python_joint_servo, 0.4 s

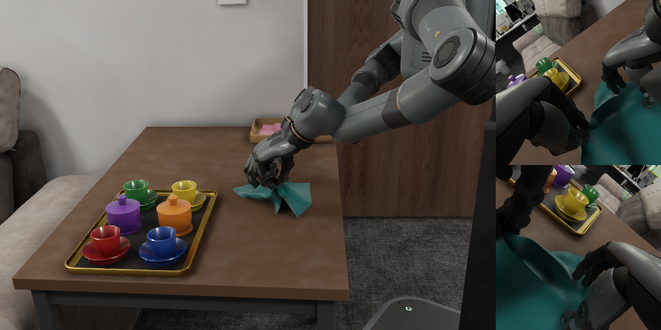R joints 48 -1 -88 82 11 -63 73, 392 269 17, -2 5 -100, 81 58 1, 47, tips 17 14 123, 26 79 124, 6 78 124, -13 40 66. L joints -61 63 0 140 -3 -37 78, 313 354 70, 8 -14 -99, -94 -34 -3, 0, tips 16 -37 124, 24 -51 125, 6 -54 122, -14 -43 56. Torso joints 659. Base. Camera -338 1290 584, 57 -73 -38, -80 -60 -4
right.servo_j([0.844, -0.017, -1.533, 1.425, 0.199, -1.095, 1.268])
right.gripper.move(0.047)
right.move_thumb(0.017, 0.014, 0.123)
right.move_index(0.026, 0.079, 0.124)
right.move_middle(0.006, 0.078, 0.124)
right.move_ring(-0.013, 0.040, 0.066)
left.servo_j([-1.067, 1.097, 0.007, 2.443, -0.045, -0.646, 1.367])
left.gripper.move(0.000)
left.move_thumb(0.016, -0.037, 0.124)
left.move_index(0.024, -0.051, 0.125)
left.move_middle(0.006, -0.054, 0.122)
left.move_ring(-0.014, -0.043, 0.056)
torso.move(0.659)
base.move(0.000, 0.000, 0.000)

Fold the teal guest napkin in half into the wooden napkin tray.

right.servo_j([0.843, -0.019, -1.535, 1.417, 0.200, -1.090, 1.269])
right.gripper.move(0.024)
right.move_thumb(0.017, 0.023, 0.123)
right.move_index(0.026, 0.074, 0.124)
right.move_middle(0.006, 0.073, 0.123)
right.move_ring(-0.013, 0.040, 0.062)
left.servo_j([-1.066, 1.100, 0.008, 2.442, -0.040, -0.646, 1.367])
left.move_thumb(0.020, -0.062, 0.113)
left.move_index(0.023, -0.035, 0.118)
left.move_middle(0.006, -0.048, 0.119)
left.move_ring(-0.013, -0.042, 0.056)
